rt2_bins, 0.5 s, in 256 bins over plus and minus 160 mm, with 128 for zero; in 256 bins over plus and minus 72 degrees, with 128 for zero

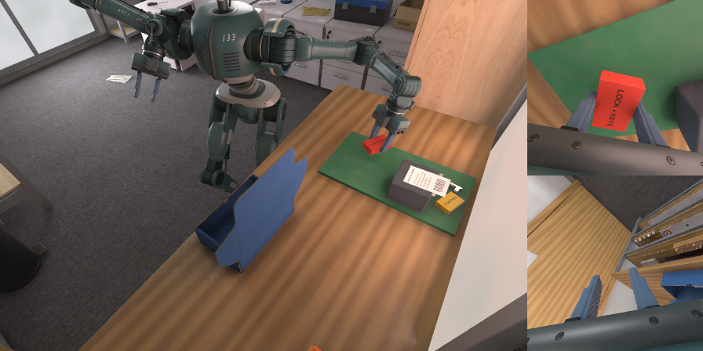R 388 -122 1080, 71 0 -70, -50 71 -50, 40. L 160 609 896, 16 -16 -97, 71 71 1, 51. Base. Camera 999 574 1587, -61 -30 -74, -38 92 -6

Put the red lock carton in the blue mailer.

0 128 128 128 128 128 128 162 181 50 148 132 135 180 143 128 128 128
